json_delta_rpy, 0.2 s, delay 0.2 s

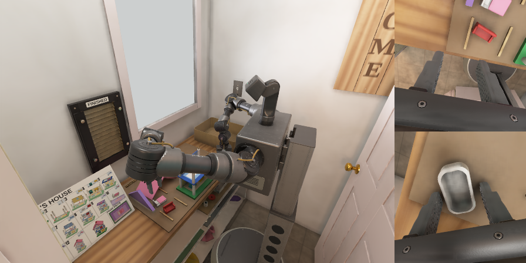R 354 -268 31, 0 0 -100, 84 55 0, 53. L 448 369 242, 0 -1 -100, -11 -99 1, 46. Base. Camera -79 851 924, 45 -76 -48, -86 -50 -1

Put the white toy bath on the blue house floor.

{"right": {"position": {"x": 0.3, "y": -0.1, "z": 0.8}, "grip": 0.27}}
